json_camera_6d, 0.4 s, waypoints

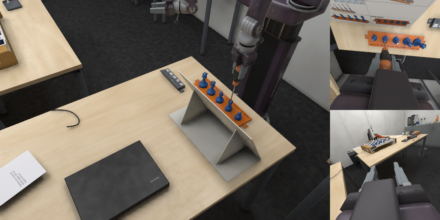R -68 -581 1442, -99 -1 13, 9 -74 67, 50. L 315 -157 1083, 0 66 75, -45 -67 59, 29. Base. Camera 942, 0 -67 -75
{"right": {"position": [-0.068, -0.581, 1.442], "rotation": [-0.087, -0.672, -0.736, 0.092, -0.741, 0.665], "gripper": 0.050}, "left": {"position": [0.315, -0.157, 1.083], "rotation": [-0.892, 0.338, -0.299, -0.451, -0.668, 0.592], "gripper": 0.029}, "base": [0.000, 0.000, 0.000]}

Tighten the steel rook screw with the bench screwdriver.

{"right": {"position": [-0.068, -0.581, 1.441], "rotation": [-0.087, -0.671, -0.736, 0.085, -0.741, 0.666], "gripper": 0.050}, "left": {"position": [0.315, -0.158, 1.083], "rotation": [-0.131, 0.741, -0.659, -0.991, -0.097, 0.089], "gripper": 0.028}, "base": [0.000, 0.001, 0.000]}
